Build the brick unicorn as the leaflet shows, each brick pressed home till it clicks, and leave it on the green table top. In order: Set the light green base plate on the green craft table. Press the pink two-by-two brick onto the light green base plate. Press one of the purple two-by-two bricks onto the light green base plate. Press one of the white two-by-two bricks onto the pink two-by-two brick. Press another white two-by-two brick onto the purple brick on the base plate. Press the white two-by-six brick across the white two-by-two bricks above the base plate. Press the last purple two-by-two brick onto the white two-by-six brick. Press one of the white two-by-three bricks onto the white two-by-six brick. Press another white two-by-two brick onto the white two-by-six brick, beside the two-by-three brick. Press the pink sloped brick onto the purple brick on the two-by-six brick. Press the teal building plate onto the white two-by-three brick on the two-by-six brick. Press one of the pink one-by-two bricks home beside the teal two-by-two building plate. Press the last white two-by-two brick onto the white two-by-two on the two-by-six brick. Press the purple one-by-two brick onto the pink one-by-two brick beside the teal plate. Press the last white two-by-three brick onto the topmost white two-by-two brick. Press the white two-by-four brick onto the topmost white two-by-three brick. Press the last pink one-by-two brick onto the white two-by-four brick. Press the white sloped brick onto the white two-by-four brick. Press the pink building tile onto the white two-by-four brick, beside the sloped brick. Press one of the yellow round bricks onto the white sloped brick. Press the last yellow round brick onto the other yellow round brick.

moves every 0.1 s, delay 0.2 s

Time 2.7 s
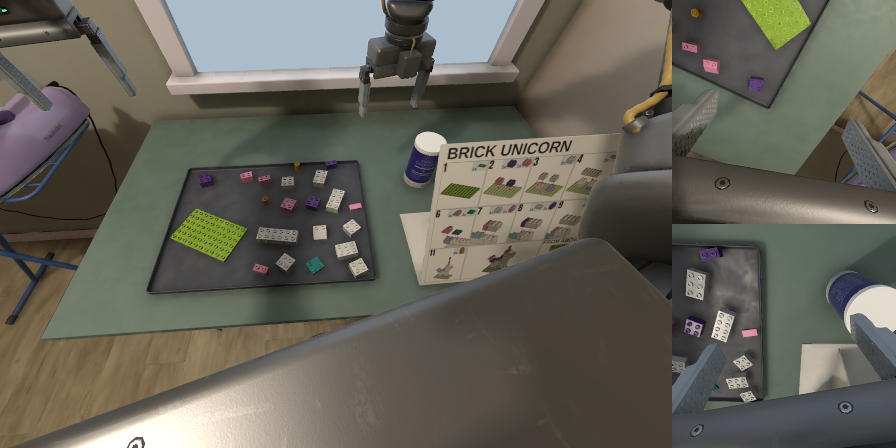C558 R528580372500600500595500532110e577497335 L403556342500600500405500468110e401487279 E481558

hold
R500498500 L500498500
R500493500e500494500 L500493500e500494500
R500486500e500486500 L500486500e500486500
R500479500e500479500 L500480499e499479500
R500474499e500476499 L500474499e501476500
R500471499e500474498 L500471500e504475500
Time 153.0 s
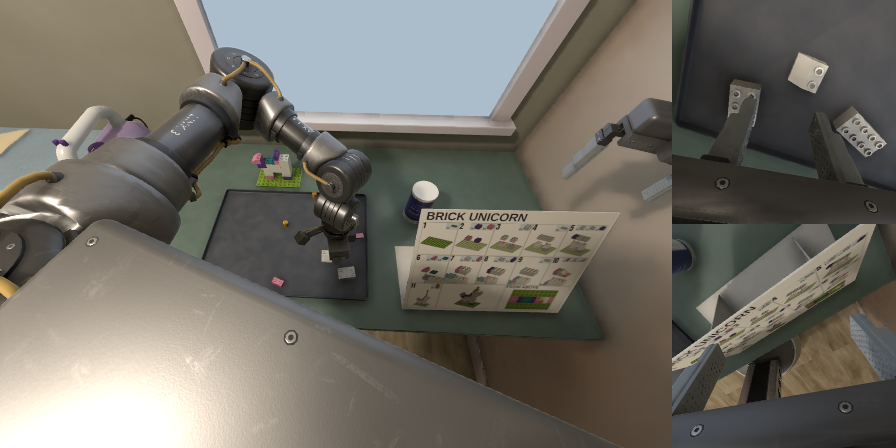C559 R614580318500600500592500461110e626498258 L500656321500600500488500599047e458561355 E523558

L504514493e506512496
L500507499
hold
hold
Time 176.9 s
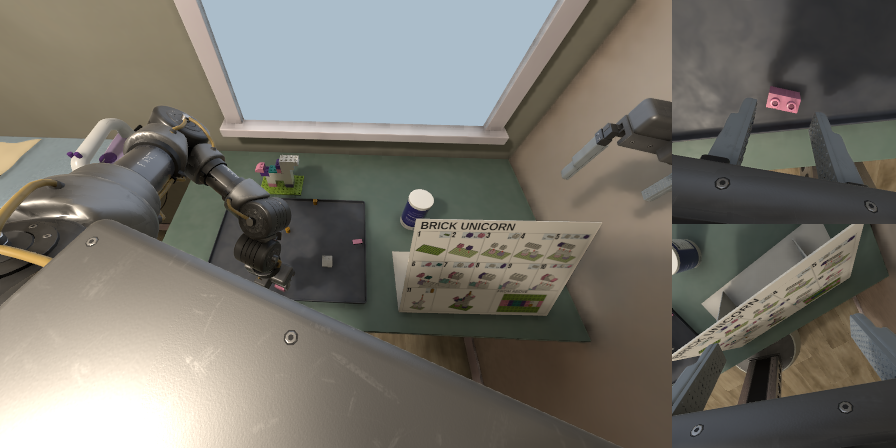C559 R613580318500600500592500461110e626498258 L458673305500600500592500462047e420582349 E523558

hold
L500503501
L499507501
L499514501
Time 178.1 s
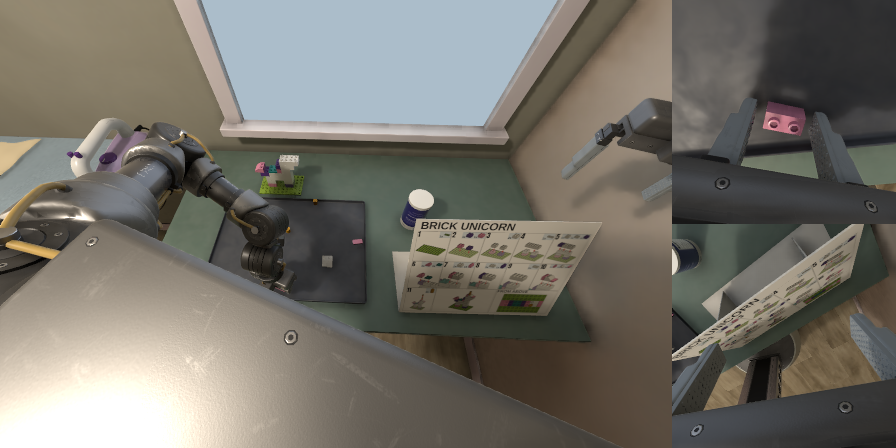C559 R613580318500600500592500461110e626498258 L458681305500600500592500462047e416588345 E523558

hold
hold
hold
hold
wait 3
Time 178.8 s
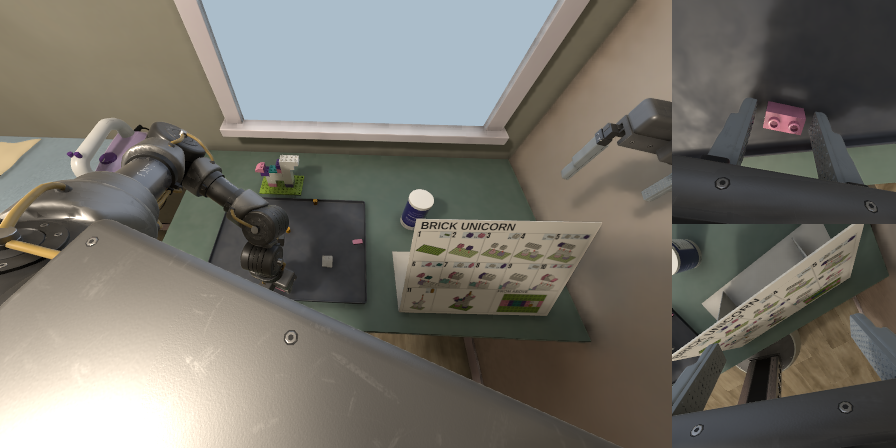C559 R613580318500600500592500461110e626498258 L458681305500600500592500462047e416588345 E523558

L500500499500500500494
hold
hold
L500500500
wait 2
L500493500
L500483502500501500500
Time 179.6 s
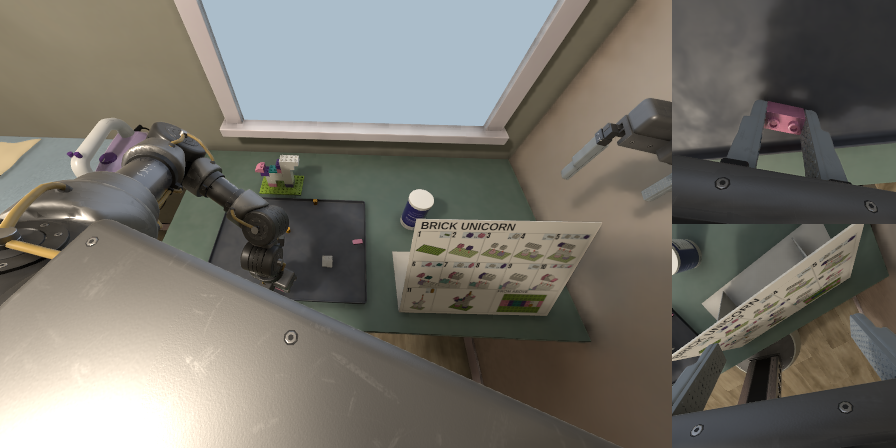C559 R613580318500600500592500461110e626498258 L458681305500600500592500462030e416588345 E523558

L500469511500504500500
L499460524500509500500
L498461545500516500500e480451510
L496468561499522501500
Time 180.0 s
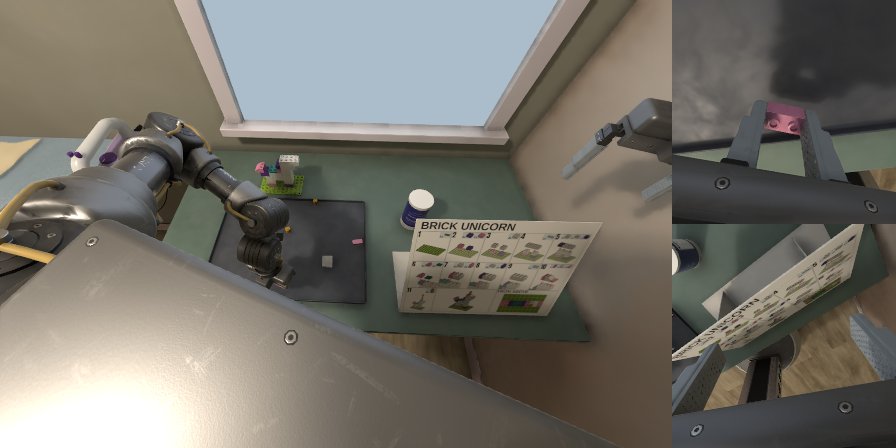C559 R613580318500600500592500461110e626498258 L458673308500600500591500458030e417584347 E523558

L496474572499526501500
L496477573500527500500
L496478574501527500500
L497478573501527500500e492474500
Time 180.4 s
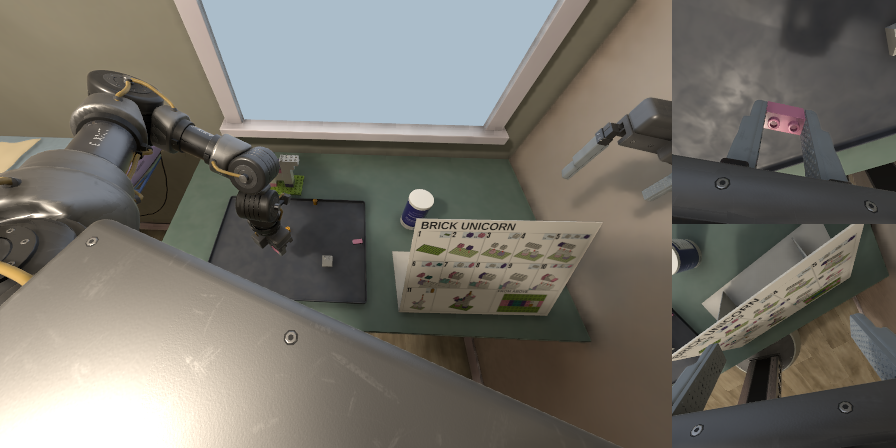C559 R613580318500600500592500461110e626498258 L457661331500600499575500434030e407566349 E523558

L497477573500527500500e501474503
L497477573500527500500
L496478573500527500500
L496478573501527500500
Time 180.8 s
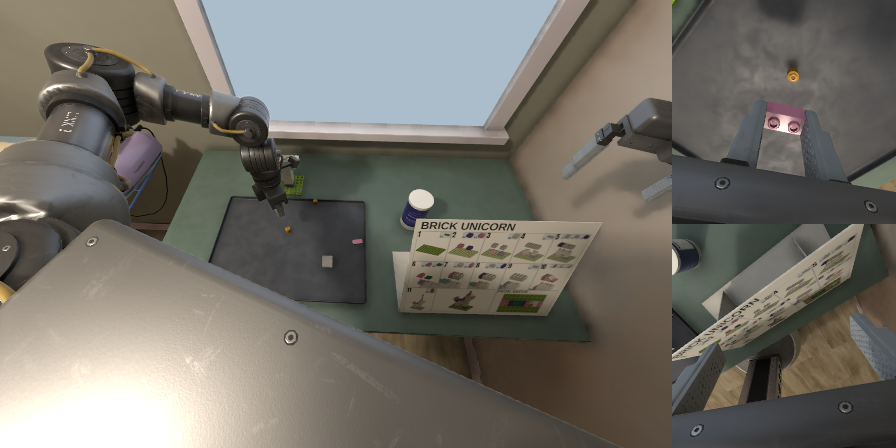C559 R613580318500600500592500461110e626498258 L456652360500600500547500412030e403556349 E523558

L496478574501527500500
L497479572501526500500
L497484566501521500500
L498492556501515500500
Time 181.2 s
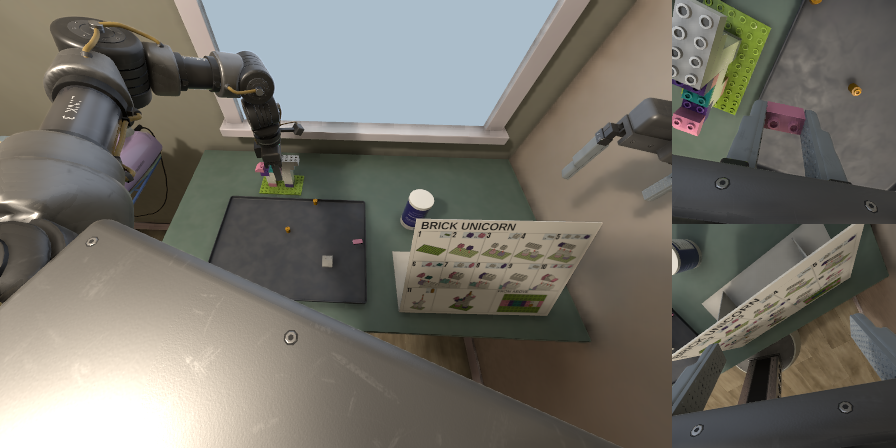C559 R614580318500600500592500461110e626498258 L455644388501600499513499401030e411549352 E523558

L498504535501509501500
L499513516
L499513504
hold
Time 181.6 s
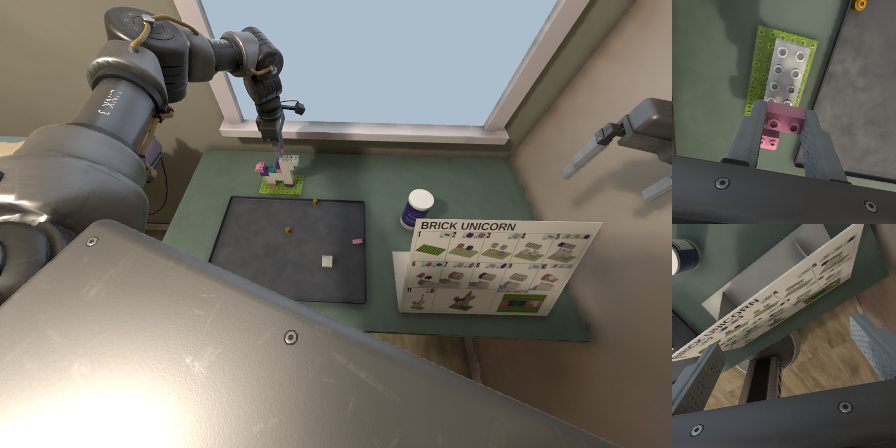C559 R613580318500600500592500461110e626498257 L453642406500600500495500400030e426548356 E523558

hold
L500500499
hold
L500501499
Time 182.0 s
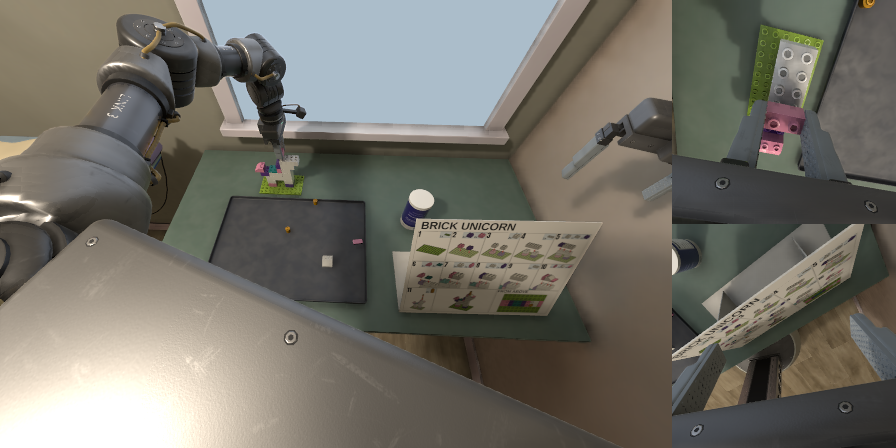C559 R614580318500600500592500461110e626498258 L454644407500600500494500400030e429550356 E523558

L500504499
L500505499
L500505499
L500503500
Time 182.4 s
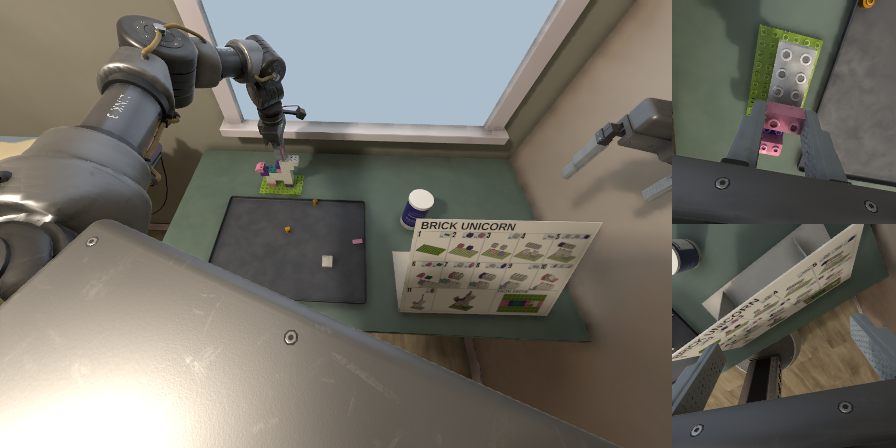C559 R613580318500600500592500461110e626498258 L454645407500600500494500400030e428551356 E523558

L501502500
hold
L499501501
L498501500
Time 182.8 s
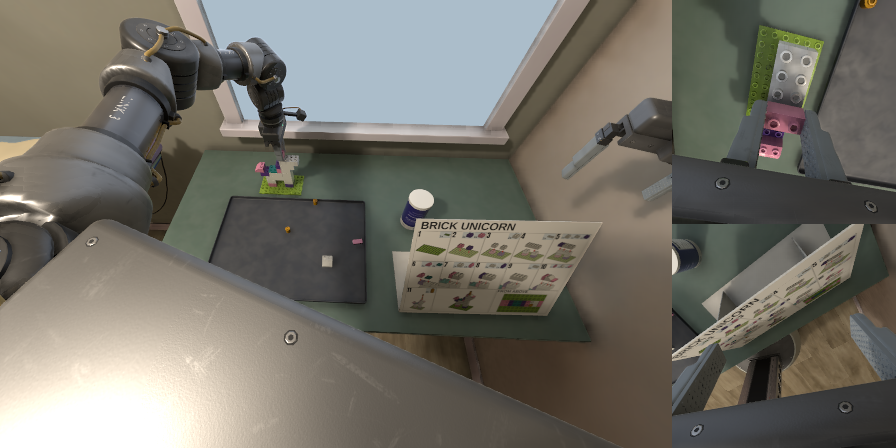C559 R613580318500600500592500461110e626498258 L454646407500600500494500400030e429552356 E523558

L498501498
L500500497
L501500498
L502500500
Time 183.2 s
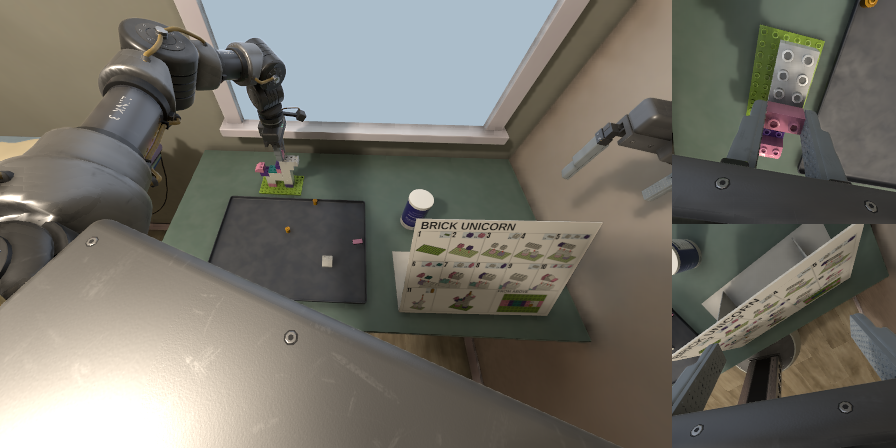C559 R613580318500600500592500461110e626498258 L453646407500600500494500400030e428552356 E523558

L500500501
L499501501
L499503501
L499505501
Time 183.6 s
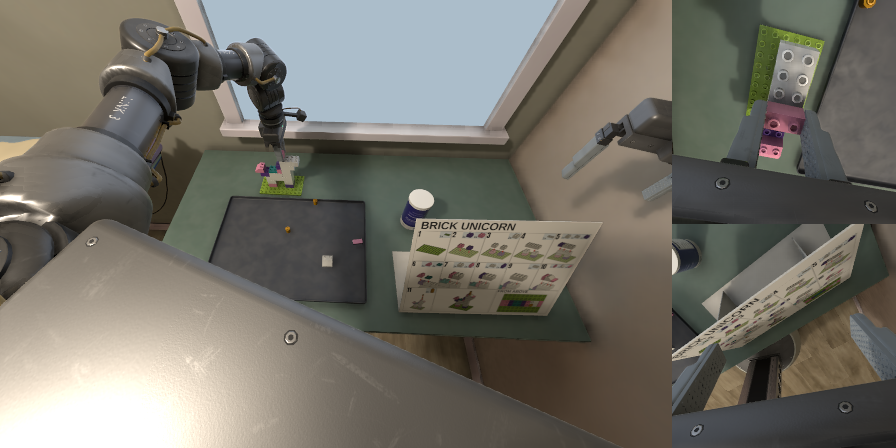C559 R613580318500600500592500461110e626498258 L454646407500600500494500400030e429552356 E523558

L499506501
L499506501
hold
L499503500
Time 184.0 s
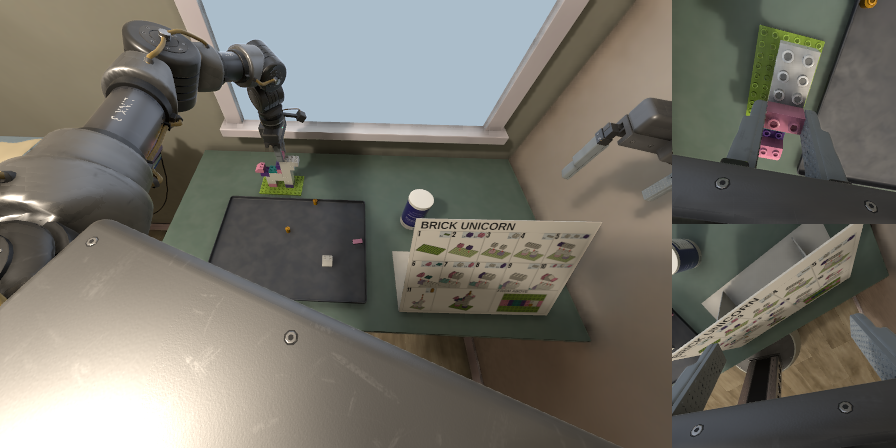C559 R613580318500600501592500461110e626498258 L454647407500600500494500400030e429552357 E523558

L499501500
hold
L499500500
hold
hold
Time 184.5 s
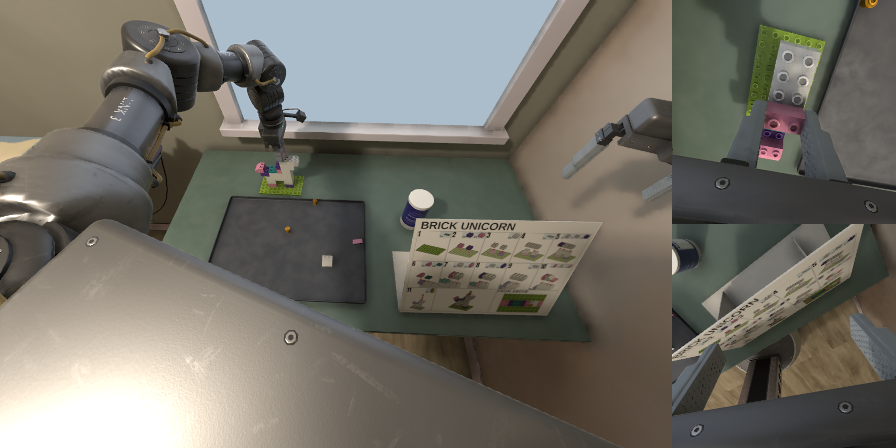C559 R613580318500600500592500461110e626498258 L454647407500600500494500400030e429552356 E523558

L500500500
L500500500500500500517
hold
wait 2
L500499500
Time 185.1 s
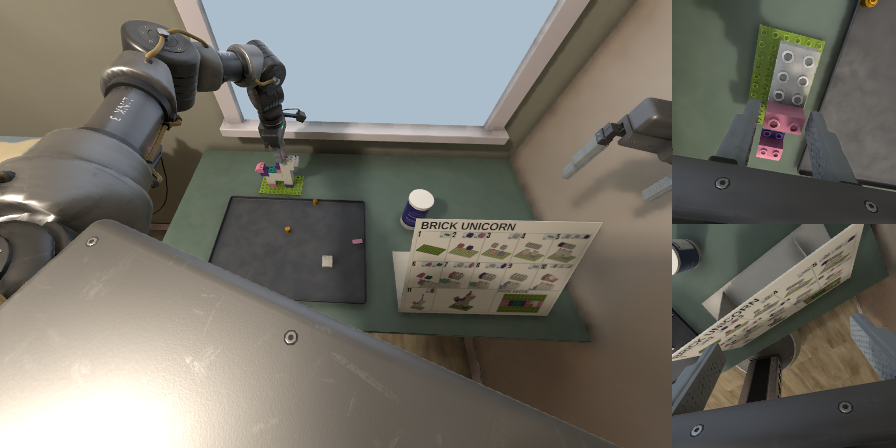C559 R613580318500600500592500461110e626498258 L453647407500600500494500400047e429552356 E523558

L500493500
L501486498500499500500
L505480490500493500500
L510480478500485500500
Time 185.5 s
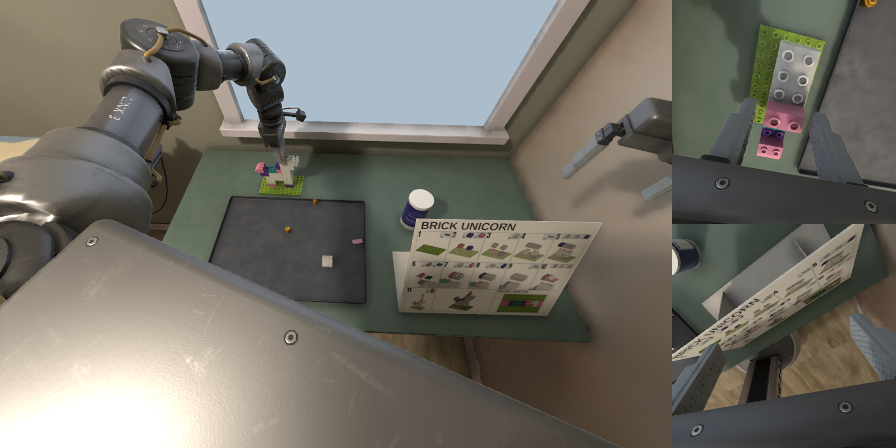C559 R613580318500600500592500461110e626498258 L453646407500600500494500400047e429552356 E523558

L518492462500472500500e477493495
L524505451500460500500
L527516444499453500500
L528519443500450500500
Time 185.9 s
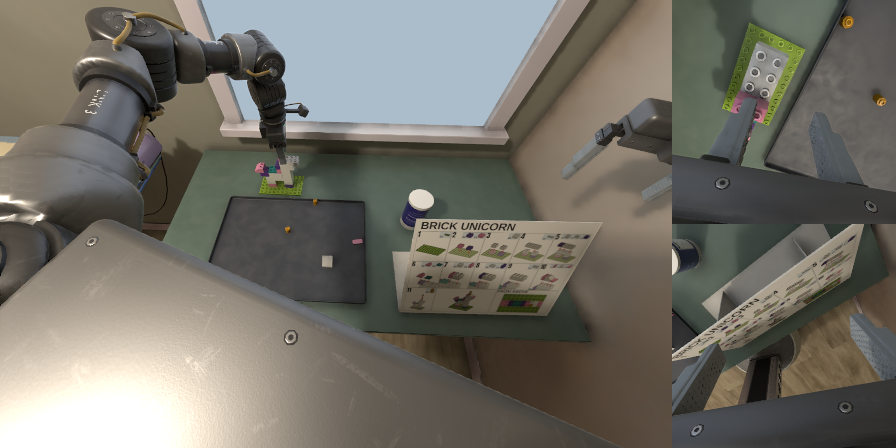C559 R613580318500600500592500461110e626498258 L458641397500600500520500402047e422548355 E523558

L527520443500450500500
L528519443500449500500e504516500
L528519443500449499500e512513502
L528519443500451499500e519514503
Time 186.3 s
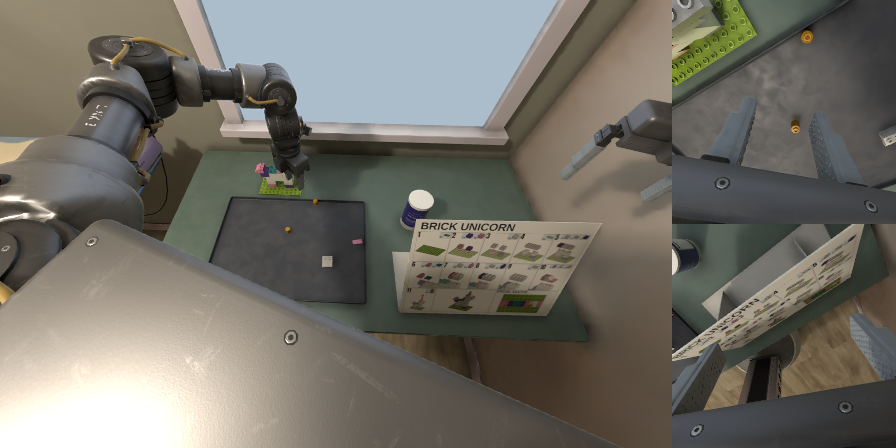C559 R613581318500600500592500461110e626498258 L469648375500600501576501435047e418555354 E523558

L529520440499460499500e525517503
L529522438499471500500e533516504
L530522438499484500500e540518503
L530524439
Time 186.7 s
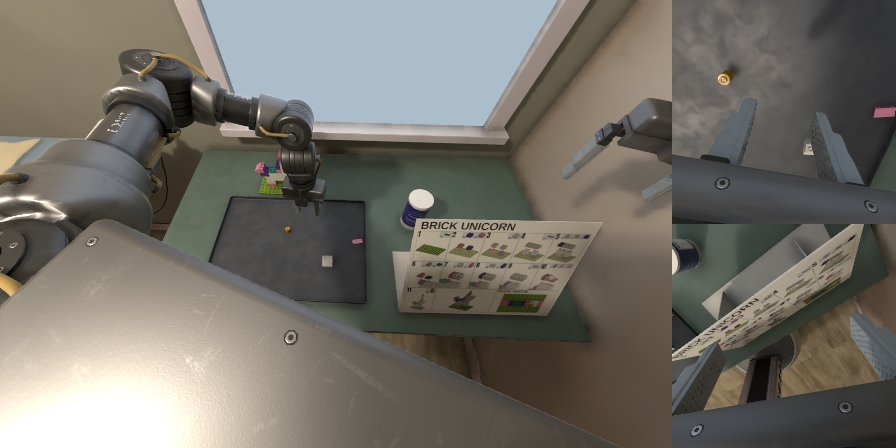C559 R613580318500600500592500461110e626498258 L480655352500600500599500488047e424560355 E523558

L526528447500498500500
L520531459
L511529477
L504522491
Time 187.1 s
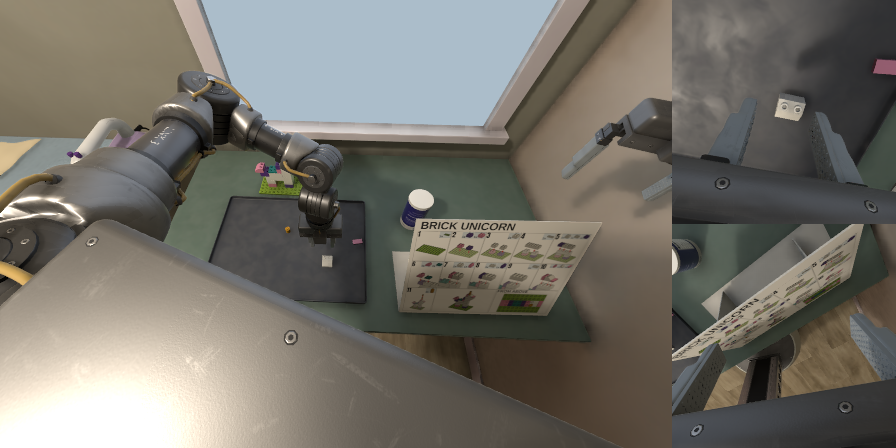C559 R613580318500600500592500461110e626498258 L490664332500600500600500498047e440569355 E523558

L500513499
hold
hold
hold
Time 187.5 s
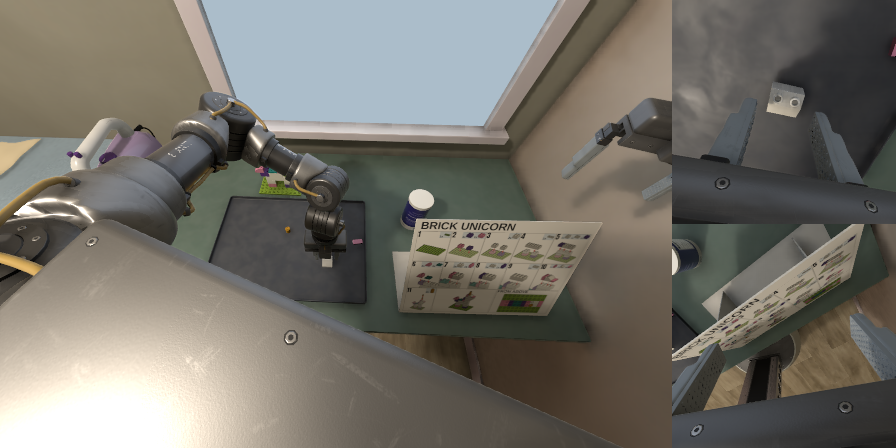C559 R613580318500600500592500461110e626498258 L493673326500600500600500498047e445577353 E523558

hold
L500503500
L500508500
L500515500500501500500
